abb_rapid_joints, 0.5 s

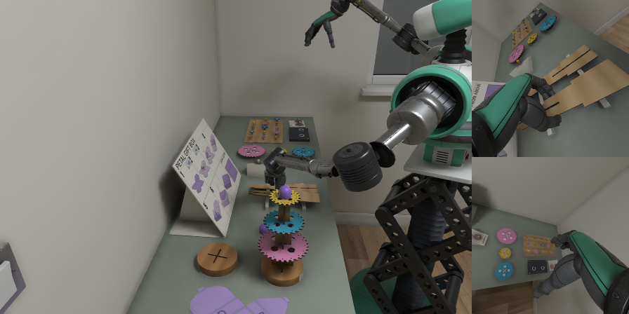R joints 112 45 -71 90 -103 96 -137, 531 -191 514, 0 0 -100, 100 0 0, 96, tips 15 -12 123, 21 106 124, 4 106 125, -13 107 122, -28 104 102. L joints 38 69 -57 97 99 -45 -50, 441 273 49, -1 -1 -100, -50 86 -1, 40, tips 15 -18 125, 24 -72 125, 7 -72 125, -10 -41 58, -21 -41 52. Torso joints 326. Base. Camera -107 1247 751, 55 -71 -44, -80 -60 -3
T_ROB_R: MoveAbsJ [111.9,44.7,-71.2,90.2,-102.6,96.0,-137.1], vmax, fine, tool0;
T_ROB_R: g_MoveTo 96.0;
T_ROB_R: Set_thumb [14.9,-12.0,123.1];
T_ROB_R: Set_index [21.1,105.6,124.2];
T_ROB_R: Set_middle [3.9,106.3,125.3];
T_ROB_R: Set_ring [-12.5,106.7,121.6];
T_ROB_R: Set_little [-28.1,104.4,102.2];
T_ROB_L: MoveAbsJ [37.8,68.6,-57.4,96.9,98.9,-44.6,-49.7], vmax, fine, tool0;
T_ROB_L: g_MoveTo 39.6;
T_ROB_L: Set_thumb [15.0,-17.9,124.5];
T_ROB_L: Set_index [24.0,-72.4,125.3];
T_ROB_L: Set_middle [6.7,-72.5,125.4];
T_ROB_L: Set_ring [-9.7,-40.8,57.5];
T_ROB_L: Set_little [-21.5,-40.7,52.1];
Set_torso [325.8];
Set_base [0.0,0.0,0.0];

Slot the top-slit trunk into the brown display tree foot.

T_ROB_L: MoveAbsJ [42.2,72.4,-56.8,103.3,89.9,-48.1,-36.0], vmax, fine, tool0;
T_ROB_L: g_MoveTo 24.6;
T_ROB_L: Set_thumb [16.1,-28.9,123.3];
T_ROB_L: Set_index [23.5,-67.3,124.3];
T_ROB_L: Set_middle [6.5,-67.2,124.2];
T_ROB_L: Set_ring [-10.7,-43.2,55.7];
T_ROB_L: Set_little [-21.4,-41.4,50.7];
Set_base [0.0,-0.1,0.0];
